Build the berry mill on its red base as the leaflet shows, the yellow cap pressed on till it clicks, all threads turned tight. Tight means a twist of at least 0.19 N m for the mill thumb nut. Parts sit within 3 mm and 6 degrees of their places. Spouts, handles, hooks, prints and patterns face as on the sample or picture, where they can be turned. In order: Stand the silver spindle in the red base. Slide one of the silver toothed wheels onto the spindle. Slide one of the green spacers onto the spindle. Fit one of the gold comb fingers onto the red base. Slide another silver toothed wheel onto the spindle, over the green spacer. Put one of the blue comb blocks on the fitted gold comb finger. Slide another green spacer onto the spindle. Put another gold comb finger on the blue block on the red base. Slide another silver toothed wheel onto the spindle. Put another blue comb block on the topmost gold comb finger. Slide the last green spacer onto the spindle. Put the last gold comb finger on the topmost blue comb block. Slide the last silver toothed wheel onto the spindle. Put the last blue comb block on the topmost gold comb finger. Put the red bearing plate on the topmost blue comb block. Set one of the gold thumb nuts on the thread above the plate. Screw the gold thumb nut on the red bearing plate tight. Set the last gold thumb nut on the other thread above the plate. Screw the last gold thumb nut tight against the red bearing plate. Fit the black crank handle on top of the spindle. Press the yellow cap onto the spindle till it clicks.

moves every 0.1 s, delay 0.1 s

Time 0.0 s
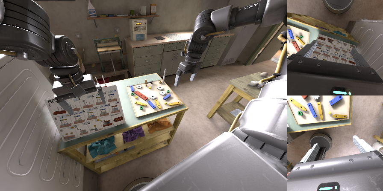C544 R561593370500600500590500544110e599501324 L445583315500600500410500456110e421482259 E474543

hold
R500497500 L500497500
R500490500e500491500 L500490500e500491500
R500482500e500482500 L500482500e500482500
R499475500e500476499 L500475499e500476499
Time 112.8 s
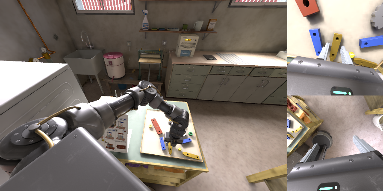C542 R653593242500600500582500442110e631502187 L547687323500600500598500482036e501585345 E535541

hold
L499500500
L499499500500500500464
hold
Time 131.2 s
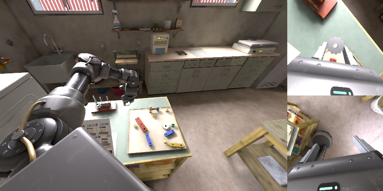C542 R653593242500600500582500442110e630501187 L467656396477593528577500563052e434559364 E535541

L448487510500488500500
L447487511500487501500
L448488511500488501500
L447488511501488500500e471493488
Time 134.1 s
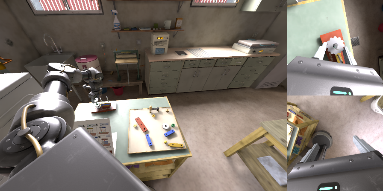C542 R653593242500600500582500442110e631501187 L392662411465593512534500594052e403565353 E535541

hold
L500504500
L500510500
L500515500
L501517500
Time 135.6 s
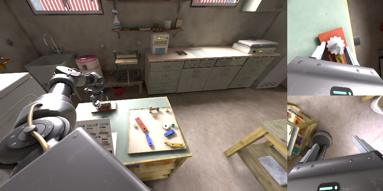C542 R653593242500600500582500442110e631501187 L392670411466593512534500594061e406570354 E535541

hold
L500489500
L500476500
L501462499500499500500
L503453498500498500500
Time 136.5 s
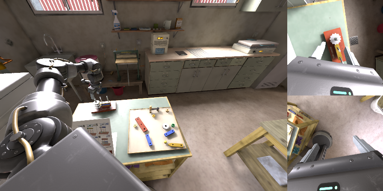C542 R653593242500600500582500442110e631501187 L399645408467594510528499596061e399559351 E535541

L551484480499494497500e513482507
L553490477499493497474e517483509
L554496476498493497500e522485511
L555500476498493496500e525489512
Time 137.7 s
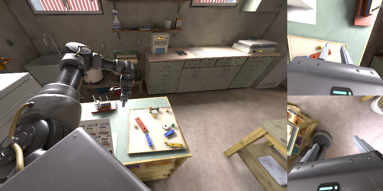C542 R653593242500600500582500442110e630501187 L465644380480598500496500600035e428547362 E535541

L553514478500492496500
L553514478500492495500
L552516478500492496500e539512503
L553517478500492496500e540512502
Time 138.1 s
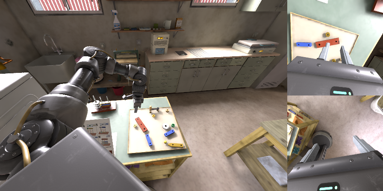C542 R653593242500600500582500442110e630501187 L488650371486599498485500599035e443551365 E535541

L552516479501492496500e540513500
L552517479501493496500
L551518480501493496500
L551519479501493496500
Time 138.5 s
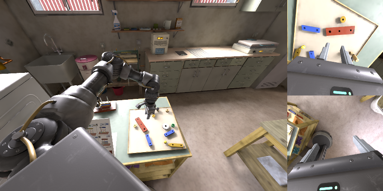C542 R653593242500600500582500442110e631501187 L507657363490599498475500597035e461557365 E535541

L551519479501493496500
L550520480501493497500
L550521480501494497500
L548521481502495497500
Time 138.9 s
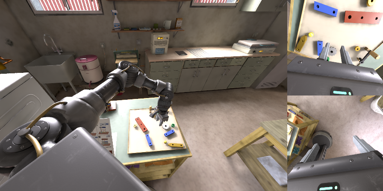C542 R653593242500600500582500442110e631501187 L531666353495600498464500593035e479566360 E535541

L543520482502495497500
L534518486501496498500
L524516490500497498500
L514512494
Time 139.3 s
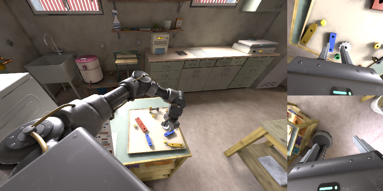C542 R653593242500600500582500442110e630501187 L548675346498600500458500591035e495575352 E535541

L506507498501499499500
hold
hold
hold
L500507500
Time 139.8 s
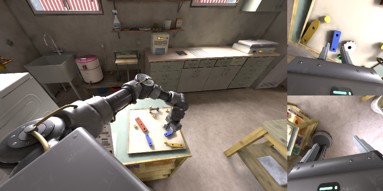C542 R653593242500600500582500442110e631501187 L550677345500600500456500590035e498578350 E535541

L500516500
L499521500
L500521500
L500517500
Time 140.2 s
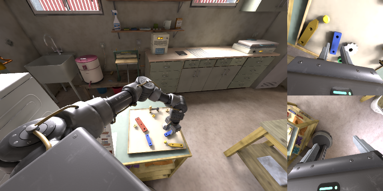C542 R653593242500600500582500442110e631501187 L550683345499600500456500590035e499582348 E535541

L500512500
L500507500
hold
hold
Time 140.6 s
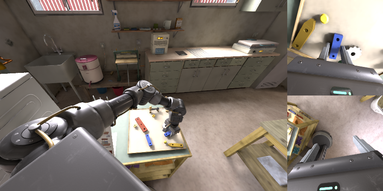C542 R653593242500600500582500442110e631501187 L550688345500600500456500590035e500586346 E535541

L499499500500500500465
hold
hold
L500500500
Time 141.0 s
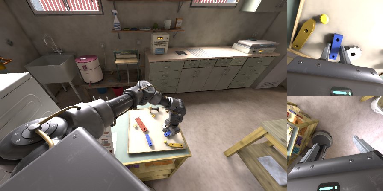C542 R653593242500600500582500442110e631501187 L550688345500600500456500590030e499586346 E535541

hold
hold
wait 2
L500491500e501491503
L498482501
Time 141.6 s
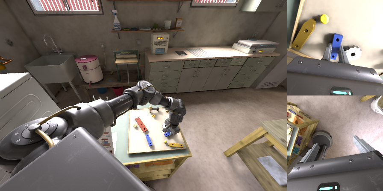C542 R653593242500600500582500442110e631501187 L550688345499600500456500590022e500586346 E535541

L488478506
L475478512499501500500
L463479518
L455480522499502500500e455481524
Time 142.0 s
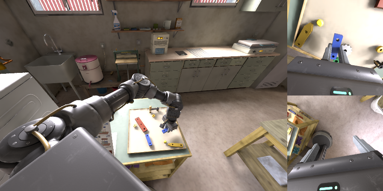C542 R653593242500600500582500442110e630501187 L545680348500600500457500590022e493579352 E535541

L451482525499503500500e451480522
L450483525499503500500e451482518
L450485524499502500500e450484515
L449485524500502500500e451485512
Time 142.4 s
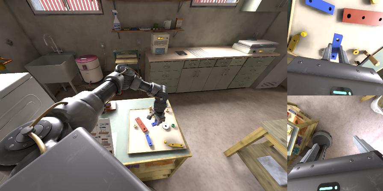C542 R653593242500600500582500442110e631502187 L523672359500600499460501592022e474572361 E535541

L449486524500503500500e450486508
L451486525499503500500e452486504
L450488525499503500500e455487502
L450488525499503500500
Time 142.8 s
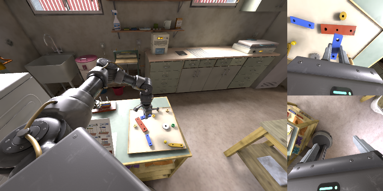C542 R653593242500600500582500442110e631501187 L502666369501600498464502593022e453565365 E535541

L449487525500503500500
L450488524500503500500
L450488524499503500500
L449488525499503500500e465488491
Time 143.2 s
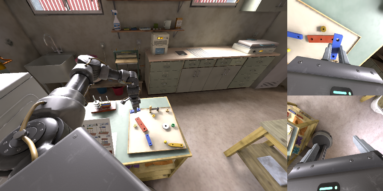C542 R653593242500600500582500442110e630501187 L481660380501600497469503595022e433560364 E535541

L450489525500503501500
L449489525500503501500
L449489525500503500500
L450490525500503500500
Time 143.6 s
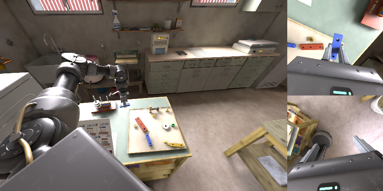C542 R653593242500600500582500442110e630501187 L459655391501600496473504596022e419557360 E535541

L450491525499503500500
L449491525499503500500
L449491526500503500500
L450492525500502501500
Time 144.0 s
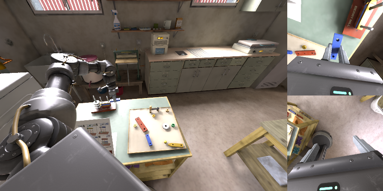C542 R653593242500600500582500442110e631501187 L438651402502600495477505597022e411556357 E535541

L450493524500502501500
L452494523500502501500
L458498520500502501500
L469501516
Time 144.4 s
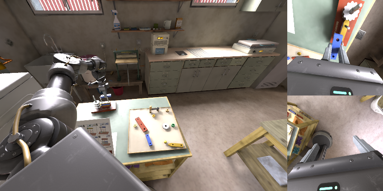C542 R653593242500600500582500442110e631501187 L417649412501600495480505598022e412557357 E535541

L482506510
L492509505500501500500
L498507501
hold
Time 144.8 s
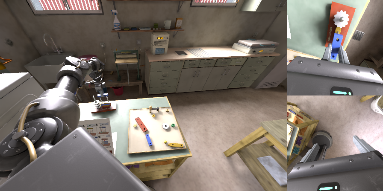C542 R653593242500600500582500442110e630501187 L410652415501600494482506598022e418561360 E535541

L500500500
hold
hold
hold
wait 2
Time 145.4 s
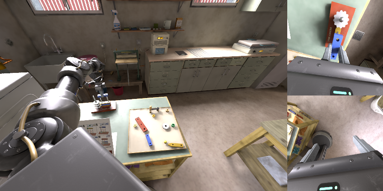C542 R653593242500600500582500442110e630501187 L410652415501600494482506598022e418562360 E535541

L500501500
hold
L500502500
L500503500
L500505500
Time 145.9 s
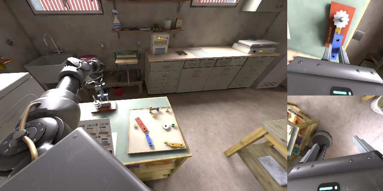C542 R653593242500600500582500442110e630501187 L410653415501600494482506598022e419562360 E535541

L500505500
L500505500
L500505500
L501506500
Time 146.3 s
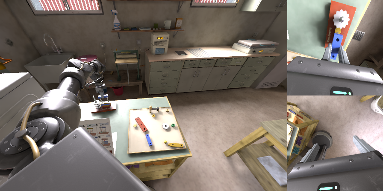C542 R653593242500600500582500442110e631501187 L410655415501600494482506598022e419564360 E535541

L501505500501500500500
L500504500
hold
L500501500
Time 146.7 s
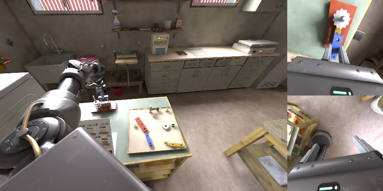C542 R653593242500600500582500442110e630501187 L410657415501600495482505598022e419565360 E535541

L500501500
hold
L500501500
L500502500
L500502500
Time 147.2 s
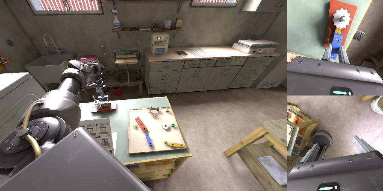C542 R653593242500600500582500442110e630501187 L410657415501600495482505598022e419565360 E535541

hold
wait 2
L499500500
L499498500
L499497500
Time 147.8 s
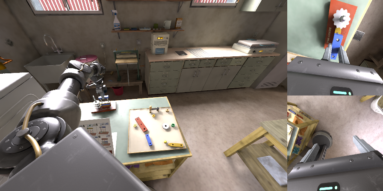C542 R653593242500600500582500442110e630501187 L410657416501600495482505598022e419566360 E535541

hold
L500499500
L500501500
hold
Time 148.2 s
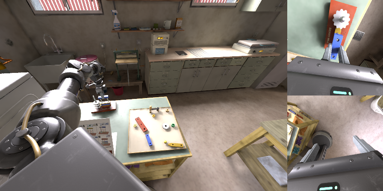C542 R653593242500600500582500442110e631501187 L410657415501600495482505598022e419565360 E535541

L500501500
L500501500
hold
L500502500
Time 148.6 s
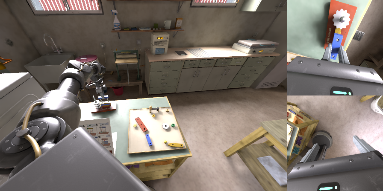C542 R653593242500600500582500442110e631501187 L410657415501600495482505598022e419565360 E535541

L500502500
hold
hold
L500508500503500501500
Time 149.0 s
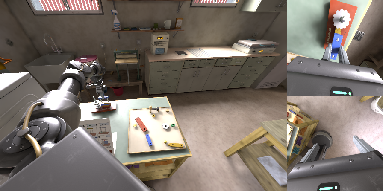C542 R653593242500600500582500442110e630501187 L410658415501600495482505598022e419566360 E535541

L500516500505500501500
L500523499
L500527500502500500500
L500523500
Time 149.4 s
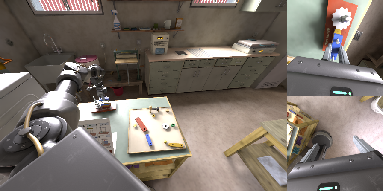C542 R653593242500600500582500442110e631501187 L410664415500600499481501598022e415568359 E535541

L501515500500500500510
L501507500500499500507
hold
L499500499500500500500
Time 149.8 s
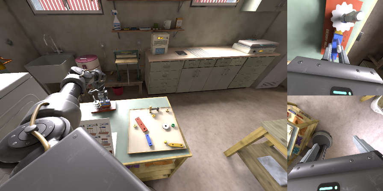C542 R653593242500600500582500442110e630501187 L410671415500600500481500598025e417573358 E535541

hold
L499500500
hold
hold
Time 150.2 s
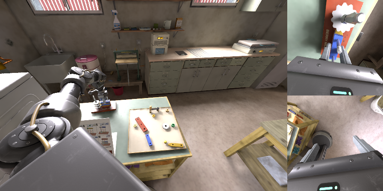C542 R653593242500600500582500442110e631501187 L410671415500600500481500598029e418573359 E535541

hold
hold
hold
L500489500
L500477500
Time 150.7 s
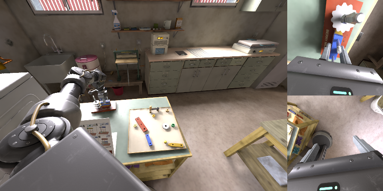C542 R653593242500600500582500442110e631501187 L410671415499600500481500598029e418573359 E535541

L500462500
L501454500
L500456499
L503467498
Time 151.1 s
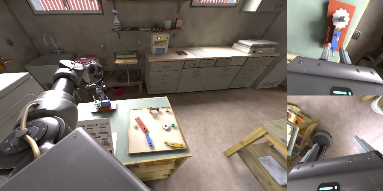C542 R653593242500600500582500442110e631501187 L410655416500600500481500598029e412564358 E535541

L515479495
L529489490
L542497485500501500500
L550501482
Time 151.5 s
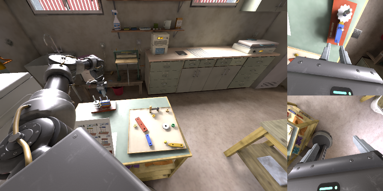C542 R653593242500600500582500442110e631501187 L418647412499600500481500598029e408557356 E535541

L554504481500501500500
L554506481499501500510
L554507482499502500500
L554508482e521501509
